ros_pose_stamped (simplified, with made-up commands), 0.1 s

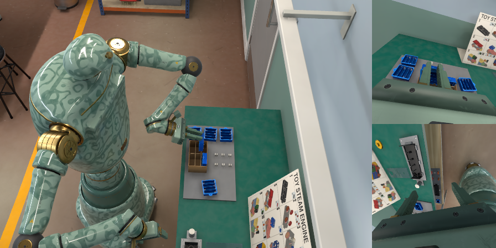R 405 -341 961, 27 21 -94, -88 -34 -33, 85. L 441 150 953, 91 23 -34, 25 -97 0, 15. Base. Camera 641 -751 2234, -17 59 -79, 96 29 1
right_pose: {position: {x: 0.4046, y: -0.3409, z: 0.9609}, orientation: {x: -0.816, y: 0.551, z: -0.054, w: 0.168}}
right_gripper: {position: 0.0850}
left_pose: {position: {x: 0.4412, y: 0.1497, z: 0.9533}, orientation: {x: -0.812, y: -0.101, z: -0.570, w: 0.072}}
left_gripper: {position: 0.0154}
base: {forward: 0.0000, left: 0.0000, turn_left: 0.000}

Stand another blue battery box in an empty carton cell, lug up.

right_pose: {position: {x: 0.4046, y: -0.3408, z: 0.9609}, orientation: {x: -0.816, y: 0.550, z: -0.054, w: 0.168}}
left_pose: {position: {x: 0.4511, y: 0.1525, z: 0.9520}, orientation: {x: -0.812, y: -0.101, z: -0.570, w: 0.072}}
left_gripper: {position: 0.0097}
base: {forward: 0.0002, left: -0.0002, turn_left: 0.000}
